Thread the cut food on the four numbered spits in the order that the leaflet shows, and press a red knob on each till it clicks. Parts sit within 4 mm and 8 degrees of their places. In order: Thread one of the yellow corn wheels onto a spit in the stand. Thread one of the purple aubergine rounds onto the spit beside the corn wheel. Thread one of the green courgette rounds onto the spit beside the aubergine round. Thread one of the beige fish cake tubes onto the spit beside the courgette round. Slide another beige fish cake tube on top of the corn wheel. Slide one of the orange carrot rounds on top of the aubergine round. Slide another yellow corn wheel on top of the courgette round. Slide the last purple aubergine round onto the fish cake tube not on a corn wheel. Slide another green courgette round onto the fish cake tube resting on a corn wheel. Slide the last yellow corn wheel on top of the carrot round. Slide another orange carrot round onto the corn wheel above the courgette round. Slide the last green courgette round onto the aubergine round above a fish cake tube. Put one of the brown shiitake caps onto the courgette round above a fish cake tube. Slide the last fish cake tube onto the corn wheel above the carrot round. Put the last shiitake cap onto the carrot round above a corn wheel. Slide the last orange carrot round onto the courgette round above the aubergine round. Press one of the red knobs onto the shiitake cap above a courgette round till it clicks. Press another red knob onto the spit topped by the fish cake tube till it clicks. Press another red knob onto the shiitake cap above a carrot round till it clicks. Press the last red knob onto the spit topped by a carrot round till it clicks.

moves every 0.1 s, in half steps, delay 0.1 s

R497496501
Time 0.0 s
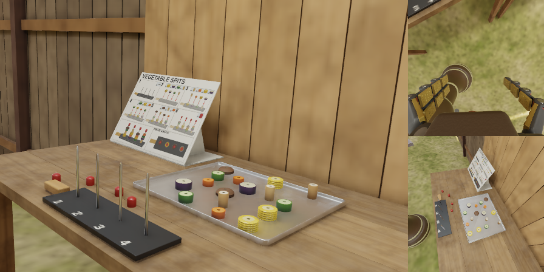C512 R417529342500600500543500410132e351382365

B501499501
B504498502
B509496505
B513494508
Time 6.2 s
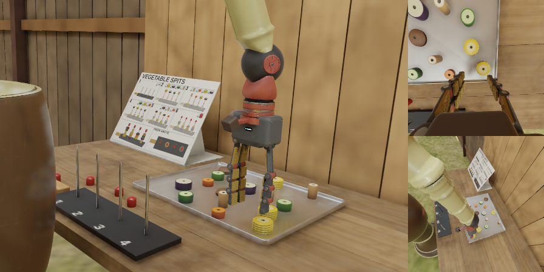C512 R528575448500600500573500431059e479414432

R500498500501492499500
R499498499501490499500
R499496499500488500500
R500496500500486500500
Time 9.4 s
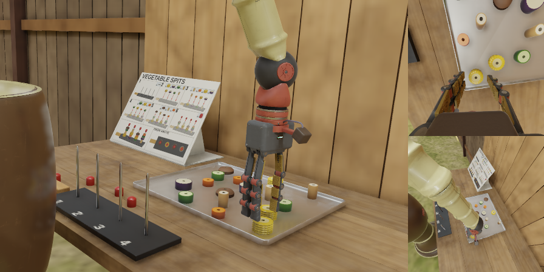C512 R535578448500600500576500565059e483419431

R499502499
R497502500
R497502500
R497502500
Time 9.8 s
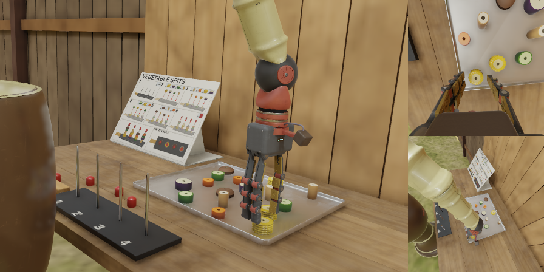C512 R535579448500600500575500566059e483420431

hold
R497500500
R499502499
R497504500
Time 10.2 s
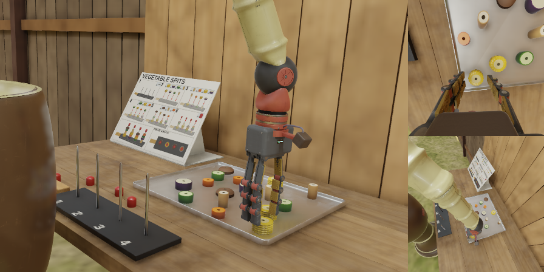C512 R535580448500600500575500566059e484421432

R499502501
R497502500
hold
R497502500
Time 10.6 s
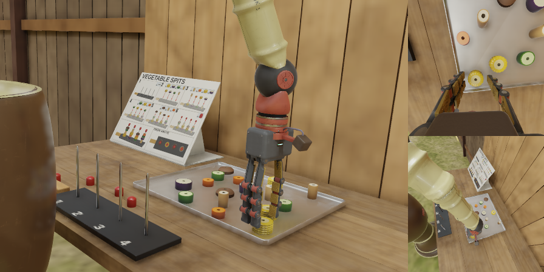C512 R535582448500600500575500566059e484422432

R497502500
R497502500
R497500500
R497500500
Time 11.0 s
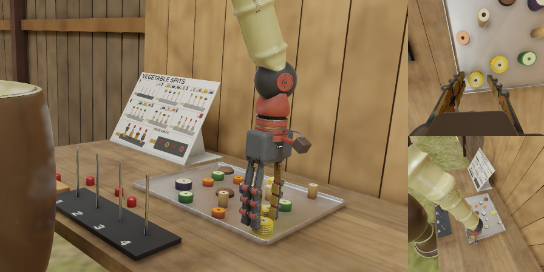C512 R535583448500600500575500566059e484423432

R497500500
R497500500
R497500500
R499500499
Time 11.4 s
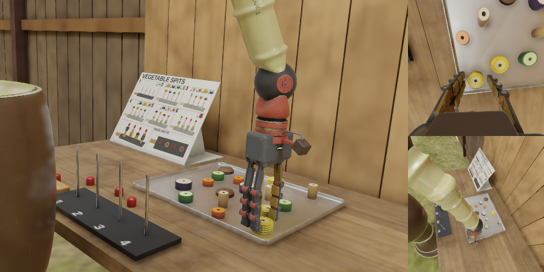C512 R535583448500600500575500566059e485423432

hold
R497498500
R497500500
hold
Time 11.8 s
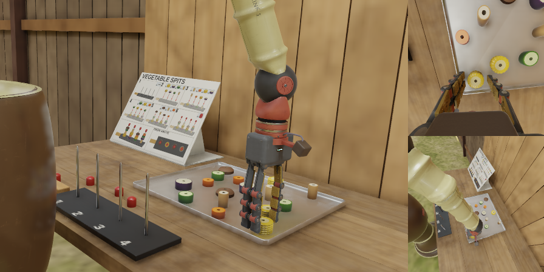C512 R535584448500600500575500566059e485424432

hold
R497498500
hold
hold
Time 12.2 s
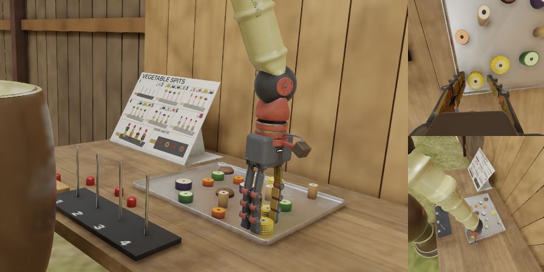C512 R535585448500600500575500566059e485424432

hold
hold
R497498500
hold
R497498500
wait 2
R497498500501500499476
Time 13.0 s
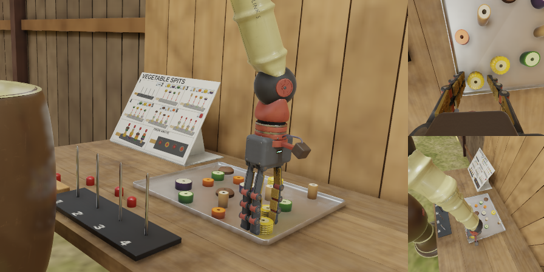C512 R535585448500600500575500566059e485424432

hold
R497496497500500500500
hold
R497496500
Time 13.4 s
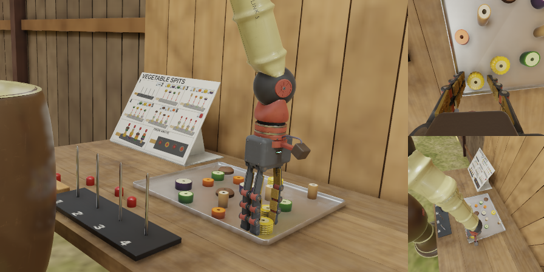C512 R535585448500600500575500566059e485424432

hold
hold
hold
hold
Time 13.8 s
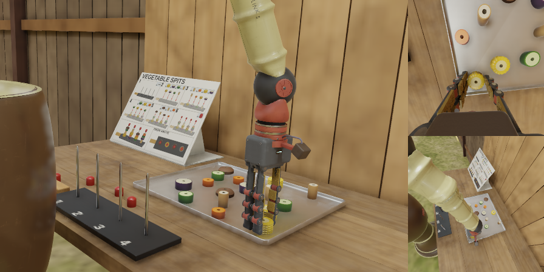C512 R535585448500600500575500566042e485424432

hold
R497490500500500500490
R497478500
R497464500
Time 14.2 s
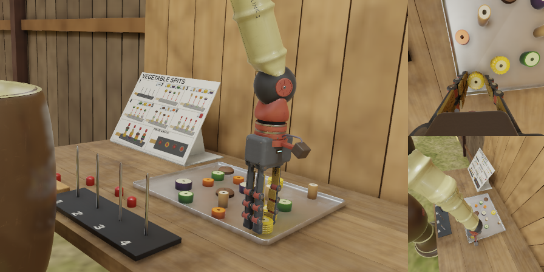C512 R535584448500600500575500566042e485424432

R497450500
R492440500
R482434505
R463440509500502500500
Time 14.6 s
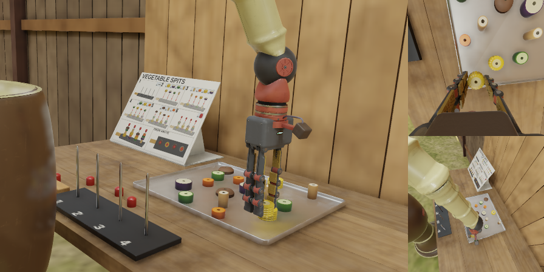C512 R533572449500600501575499566042e479414431

R448452514500506500500
R437466517499512501500
R431474517499520501500
R430478519501528501500
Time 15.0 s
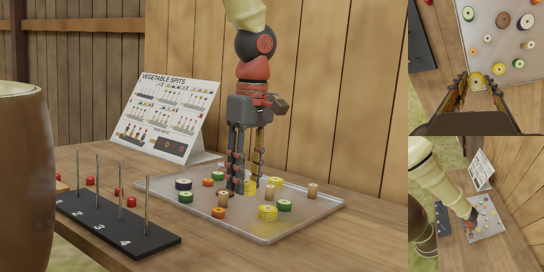C512 R523565452501600500579499561042e473407432

R430478519501530501500
R430476519501532501500
R431476517499534501500
R430476519499534501500
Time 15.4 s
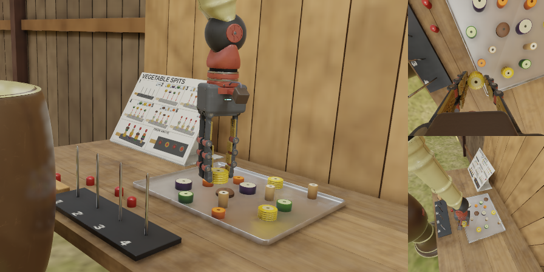C512 R506560456501600500592499538042e462398435

R430476519501536501500
R430478519501536501500
R431478517500536503500
R431478517500538503500
